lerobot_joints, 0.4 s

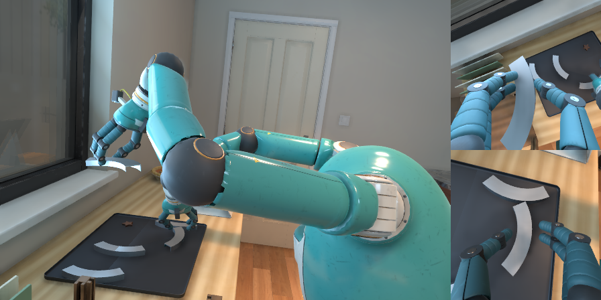R joints 109 21 -100 69 -92 97 41, 532 -85 60, 11 -55 -83, -90 -41 16, 43, tips 0 -31 145, 12 29 147, -12 30 146. L joints 97 65 -45 96 -105 99 -56, 579 235 337, 53 2 -85, -20 -97 -14, 27, tips 0 22 145, 12 -21 146, -12 -24 146. Torso joints 465. Base. Camera 144 830 496, 27 -95 -17, -95 -29 10
{"right_j1.pos": 109.0, "right_j2.pos": 21.1, "right_j3.pos": -99.9, "right_j4.pos": 68.5, "right_j5.pos": -92.4, "right_j6.pos": 97.1, "right_j7.pos": 41.1, "right_grip.pos": 34, "right_thumb_x.pos": 0.0, "right_thumb_y.pos": -30.9, "right_thumb_z.pos": 145.4, "right_index_x.pos": 11.5, "right_index_y.pos": 29.5, "right_index_z.pos": 146.7, "right_middle_x.pos": -11.5, "right_middle_y.pos": 29.8, "right_middle_z.pos": 146.3, "left_j1.pos": 97.5, "left_j2.pos": 65.0, "left_j3.pos": -44.9, "left_j4.pos": 95.8, "left_j5.pos": -104.6, "left_j6.pos": 99.2, "left_j7.pos": -55.6, "left_grip.pos": 21, "left_thumb_x.pos": 0.0, "left_thumb_y.pos": 21.7, "left_thumb_z.pos": 144.7, "left_index_x.pos": 11.5, "left_index_y.pos": -20.8, "left_index_z.pos": 146.4, "left_middle_x.pos": -11.5, "left_middle_y.pos": -23.6, "left_middle_z.pos": 146.4, "t1.pos": 465.3, "forward.pos": 0.0, "left.pos": 0.0, "turn_left.pos": 0.0}

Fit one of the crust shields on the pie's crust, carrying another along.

{"right_j1.pos": 106.3, "right_j2.pos": 19.6, "right_j3.pos": -101.2, "right_j4.pos": 67.5, "right_j5.pos": -94.5, "right_j6.pos": 94.5, "right_j7.pos": 42.0, "right_grip.pos": 35, "right_thumb_x.pos": 0.0, "right_thumb_y.pos": -30.6, "right_thumb_z.pos": 145.4, "right_index_x.pos": 11.5, "right_index_y.pos": 29.2, "right_index_z.pos": 146.3, "right_middle_x.pos": -11.5, "right_middle_y.pos": 30.0, "right_middle_z.pos": 146.3, "left_j1.pos": 97.5, "left_j2.pos": 65.0, "left_j3.pos": -44.9, "left_j4.pos": 95.8, "left_j5.pos": -104.5, "left_j6.pos": 99.2, "left_j7.pos": -55.6, "left_grip.pos": 9, "left_thumb_x.pos": 0.0, "left_thumb_y.pos": 17.4, "left_thumb_z.pos": 142.9, "left_index_x.pos": 11.5, "left_index_y.pos": -20.3, "left_index_z.pos": 146.1, "left_middle_x.pos": -11.5, "left_middle_y.pos": -15.7, "left_middle_z.pos": 144.4, "t1.pos": 465.2, "forward.pos": 0.0, "left.pos": 0.2, "turn_left.pos": 0.0}
